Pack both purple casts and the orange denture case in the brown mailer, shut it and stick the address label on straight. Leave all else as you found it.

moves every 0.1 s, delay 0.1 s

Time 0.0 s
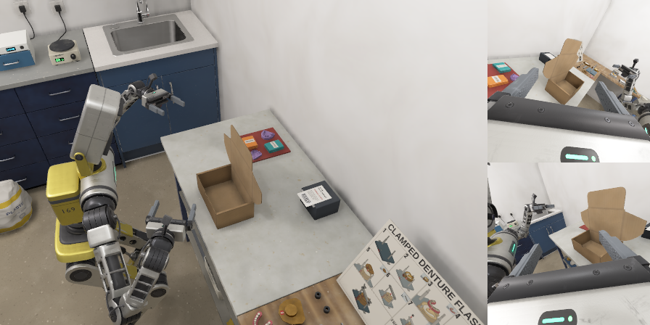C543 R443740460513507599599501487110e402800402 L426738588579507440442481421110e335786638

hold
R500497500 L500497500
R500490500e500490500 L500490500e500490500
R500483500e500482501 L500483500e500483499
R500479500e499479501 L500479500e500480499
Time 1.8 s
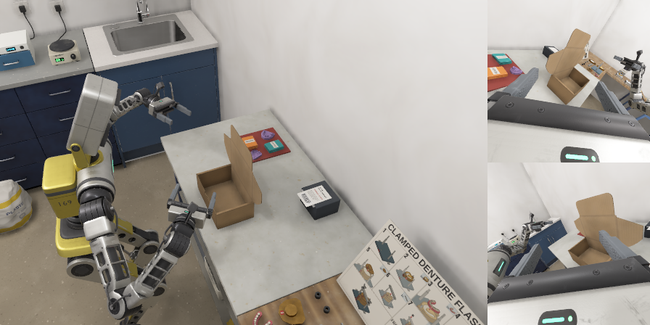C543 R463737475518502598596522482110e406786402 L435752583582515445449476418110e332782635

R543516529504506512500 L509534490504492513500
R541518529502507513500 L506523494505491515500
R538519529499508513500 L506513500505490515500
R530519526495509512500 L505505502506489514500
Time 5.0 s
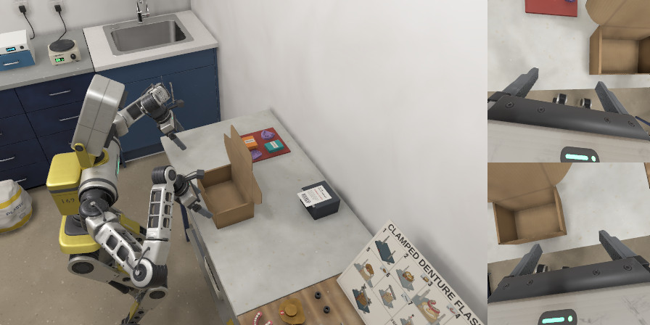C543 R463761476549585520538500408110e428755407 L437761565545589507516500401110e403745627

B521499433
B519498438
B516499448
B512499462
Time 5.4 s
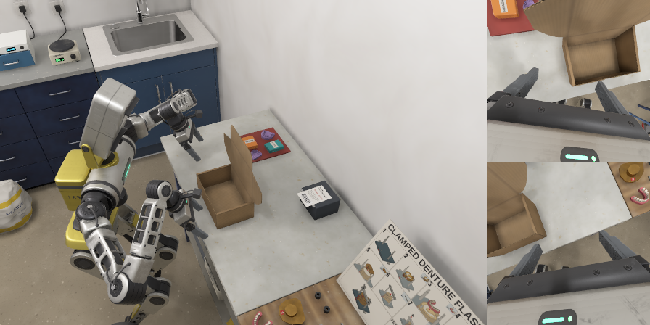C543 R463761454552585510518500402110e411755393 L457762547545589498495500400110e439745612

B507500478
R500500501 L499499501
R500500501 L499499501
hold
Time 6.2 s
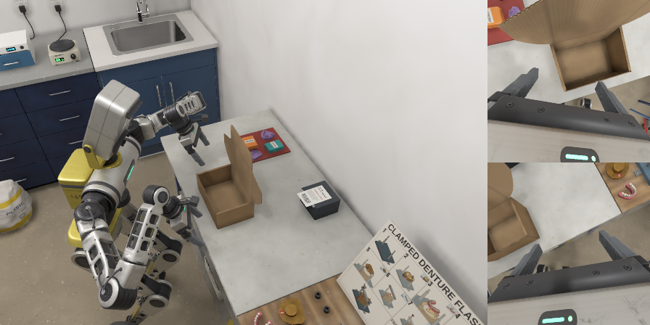C543 R462761450553585508514500401110e409755391 L460762545545589495488500401105e442745613

L510519541501515501500e447510554
L512521544501518502500e442515548
L516523545501519502500e443516538
L521523544501519502500
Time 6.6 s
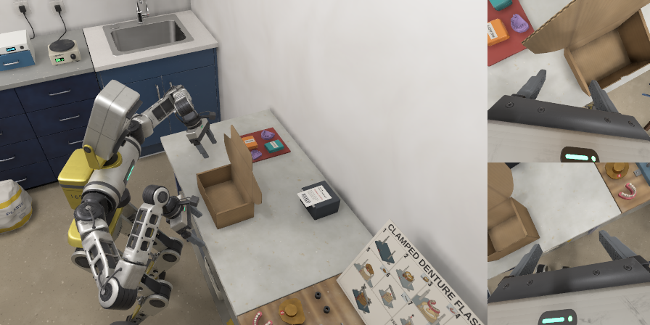C543 R462761450553585508514500401110e409755391 L464770561541590487467501406083e424749629

L526522542501518502500
L530521539502518502500
L534520536502518501500
L538520533501517501500
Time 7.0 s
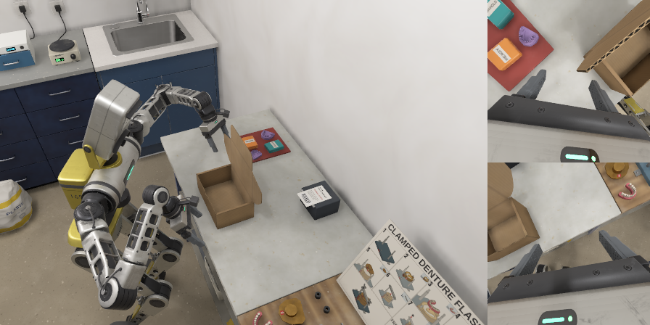C543 R462761450553585508514500401110e409755391 L478781581532592477440501420083e408753637

L541519529501516502500
L545517525502513502500
L549514516502509501500
L551510508502505501500
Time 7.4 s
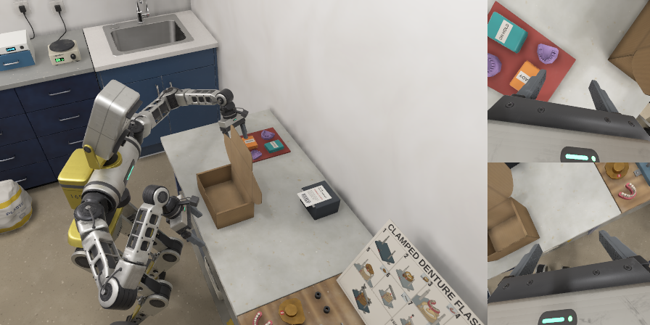C543 R462761450553585508514500401110e409755391 L497788592525593473426500432083e419757632

L544506502502502501500
L534504498502500501500
L519501497
hold
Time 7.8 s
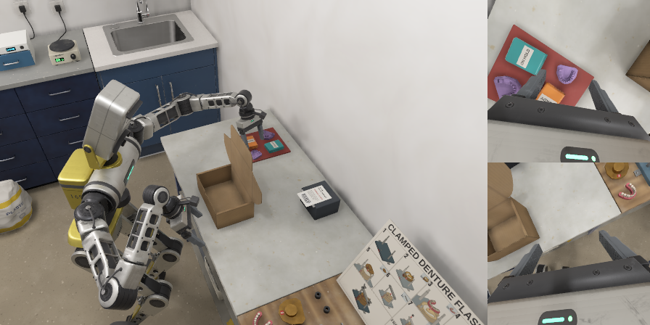C543 R462761450553585508514500401110e409755391 L511790593522594474425500434083e430758625

hold
L500499499
hold
hold
L501514498499500500489
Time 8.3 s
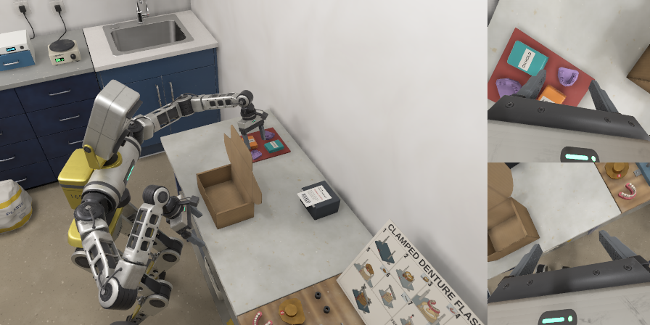C543 R462761450553585508514500401110e409755391 L511790593523594475425500433083e432758623

L501528496
L501535496
L501533496
L500525498
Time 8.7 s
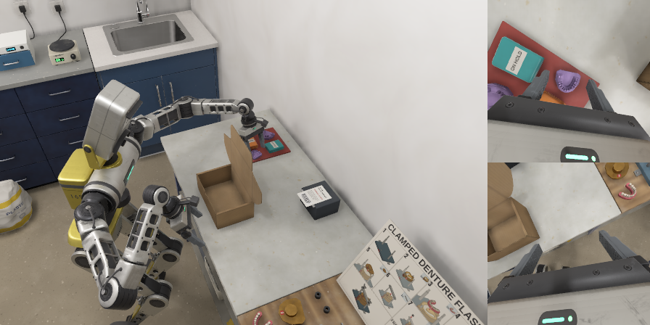C543 R462761450553585508514500401110e409755391 L512802591523594474425500433072e431761624

L500515499
L500507500
hold
hold
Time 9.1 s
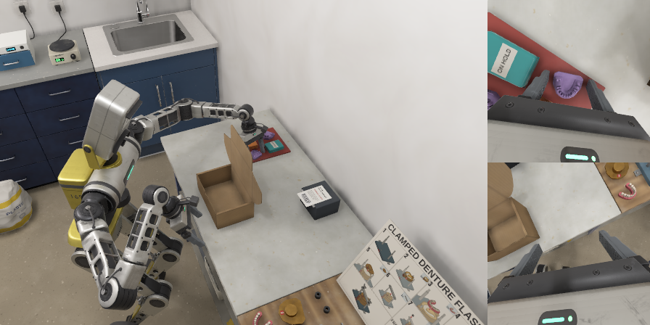C543 R462761450553585508514500401110e409755391 L512807591523594474425500433072e430764624

L500501500500500500492
hold
hold
L500501500500500500492
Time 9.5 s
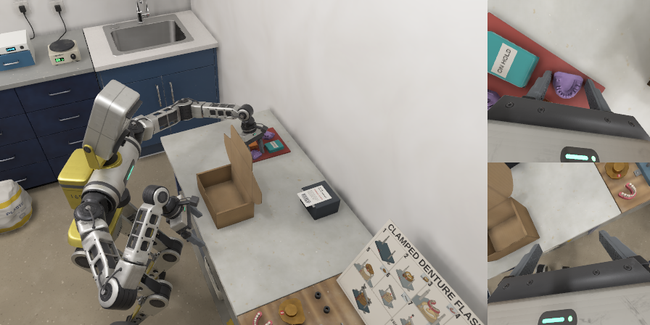C543 R462761450553585508514500401110e409755391 L512807591523594474425500433064e430764624

hold
L500501500500500500492
hold
L500502500500500501492
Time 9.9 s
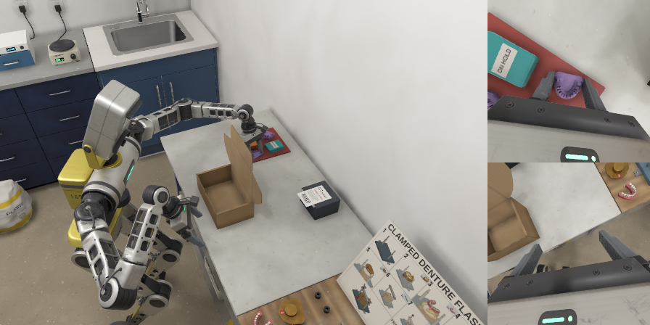C543 R462761450553585508514500401110e409755391 L512807591523594474425500433053e430764624

hold
L500502500500500500492
L500499500
L499486501
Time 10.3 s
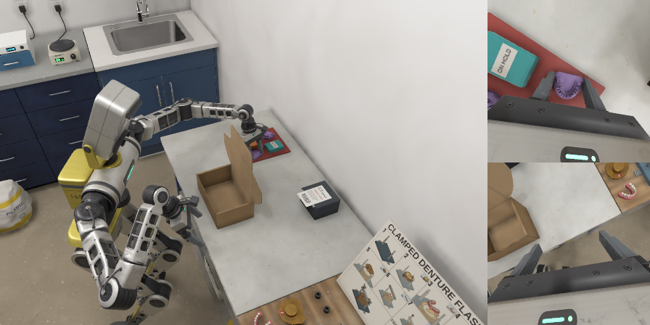C543 R462761450553585508514500401110e409755391 L512807591523594474425500433053e430764624

L497471500
L483464496501502500500
L467468492501504501500
L456477491500505501500
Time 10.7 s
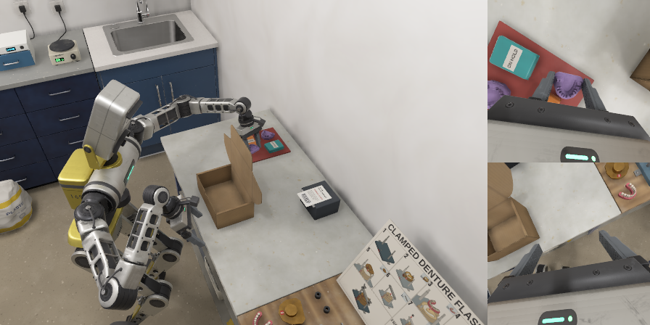C543 R462761450553585508514500401110e409755391 L505794589522594474424500435053e427760627

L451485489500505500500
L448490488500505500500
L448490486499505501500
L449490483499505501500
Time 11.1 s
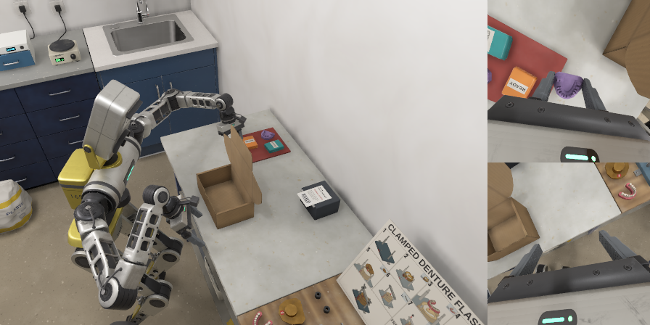C543 R462761450553585508514500401110e409755391 L486789585521594473420501440053e416757633

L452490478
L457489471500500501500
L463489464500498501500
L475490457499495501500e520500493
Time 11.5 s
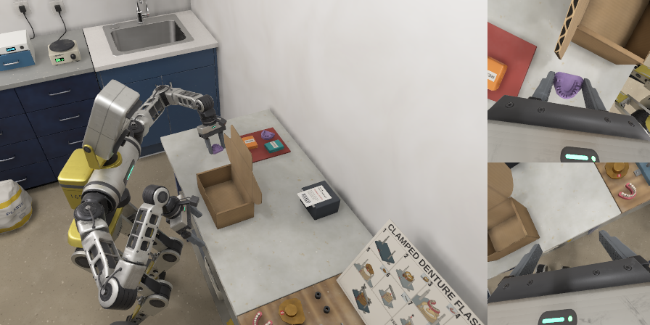C543 R462761450553585508514500401110e409755391 L467784574520594473418501442053e406754638

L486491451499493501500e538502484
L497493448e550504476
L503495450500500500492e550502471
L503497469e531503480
